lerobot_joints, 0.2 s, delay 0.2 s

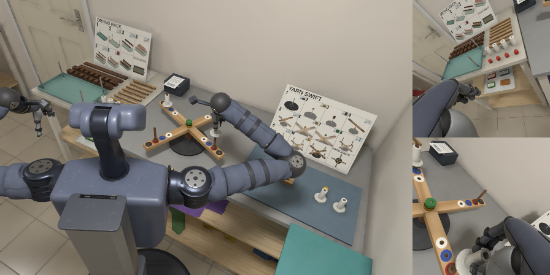R joints 97 76 -66 133 78 -97 66, 425 -303 241, 0 2 -100, 97 -23 -1, 13, tips 15 32 124, 24 59 125, 6 61 126, -10 43 56, -22 42 51. L joints 80 98 -50 132 90 -82 37, 380 372 242, 0 0 -100, -100 0 0, 96, tips 15 12 123, 21 -106 124, 4 -106 125, -13 -107 122, -28 -104 102. Torso joints 619. Base. Camera -444 -218 1009, 72 -4 -69, 1 -100 7
{"right_j1.pos": 97.0, "right_j2.pos": 75.7, "right_j3.pos": -66.3, "right_j4.pos": 132.5, "right_j5.pos": 77.8, "right_j6.pos": -97.3, "right_j7.pos": 66.2, "right_grip.pos": 13, "right_thumb_x.pos": 15.5, "right_thumb_y.pos": 31.9, "right_thumb_z.pos": 124.3, "right_index_x.pos": 24.1, "right_index_y.pos": 59.2, "right_index_z.pos": 125.3, "right_middle_x.pos": 6.0, "right_middle_y.pos": 60.5, "right_middle_z.pos": 125.9, "right_ring_x.pos": -9.7, "right_ring_y.pos": 43.2, "right_ring_z.pos": 55.7, "right_little_x.pos": -21.7, "right_little_y.pos": 41.5, "right_little_z.pos": 50.6, "left_j1.pos": 80.3, "left_j2.pos": 97.9, "left_j3.pos": -49.5, "left_j4.pos": 132.4, "left_j5.pos": 90.2, "left_j6.pos": -81.7, "left_j7.pos": 36.7, "left_grip.pos": 100, "left_thumb_x.pos": 15.1, "left_thumb_y.pos": 12.0, "left_thumb_z.pos": 123.1, "left_index_x.pos": 21.1, "left_index_y.pos": -105.7, "left_index_z.pos": 124.2, "left_middle_x.pos": 4.0, "left_middle_y.pos": -106.2, "left_middle_z.pos": 125.3, "left_ring_x.pos": -12.5, "left_ring_y.pos": -106.9, "left_ring_z.pos": 121.5, "left_little_x.pos": -28.1, "left_little_y.pos": -104.4, "left_little_z.pos": 102.2, "t1.pos": 619.4, "forward.pos": 0.0, "left.pos": 0.0, "turn_left.pos": 0.0}

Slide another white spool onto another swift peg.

{"right_j1.pos": 95.3, "right_j2.pos": 77.4, "right_j3.pos": -66.5, "right_j4.pos": 132.2, "right_j5.pos": 78.2, "right_j6.pos": -94.3, "right_j7.pos": 65.9, "right_grip.pos": 0, "right_thumb_x.pos": 16.8, "right_thumb_y.pos": 49.0, "right_thumb_z.pos": 118.9, "right_index_x.pos": 22.3, "right_index_y.pos": 52.0, "right_index_z.pos": 123.1, "right_middle_x.pos": 5.5, "right_middle_y.pos": 51.1, "right_middle_z.pos": 121.7, "right_ring_x.pos": -9.8, "right_ring_y.pos": 43.4, "right_ring_z.pos": 55.5, "right_little_x.pos": -21.3, "right_little_y.pos": 41.3, "right_little_z.pos": 51.1, "left_j1.pos": 80.3, "left_j2.pos": 97.9, "left_j3.pos": -49.5, "left_j4.pos": 132.4, "left_j5.pos": 90.3, "left_j6.pos": -81.7, "left_j7.pos": 36.7, "left_grip.pos": 100, "left_thumb_x.pos": 15.1, "left_thumb_y.pos": 12.0, "left_thumb_z.pos": 123.1, "left_index_x.pos": 21.1, "left_index_y.pos": -105.7, "left_index_z.pos": 124.2, "left_middle_x.pos": 4.0, "left_middle_y.pos": -106.2, "left_middle_z.pos": 125.3, "left_ring_x.pos": -12.5, "left_ring_y.pos": -106.9, "left_ring_z.pos": 121.5, "left_little_x.pos": -28.1, "left_little_y.pos": -104.4, "left_little_z.pos": 102.2, "t1.pos": 619.4, "forward.pos": 0.0, "left.pos": 0.1, "turn_left.pos": 0.0}
